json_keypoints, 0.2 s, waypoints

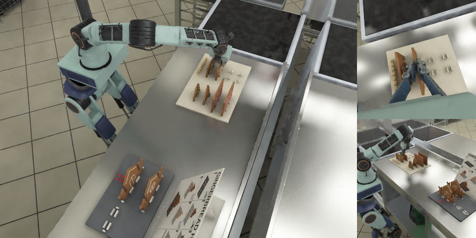R 560 326 75, 0 50 -86, 100 0 0, 6. Base. Camera 804 -742 1092, -24 52 -82, 91 42 0
{"arm": {"points": [560.7, 265.8, 178.7, 547.1, 326.0, 74.9, 573.5, 326.1, 74.9]}, "base": [0.0, 0.0, 0.000]}

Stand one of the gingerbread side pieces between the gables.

{"arm": {"points": [560.2, 263.7, 188.0, 550.4, 325.0, 84.9, 570.4, 325.1, 84.9]}, "base": [-0.2, -0.2, 0.000]}
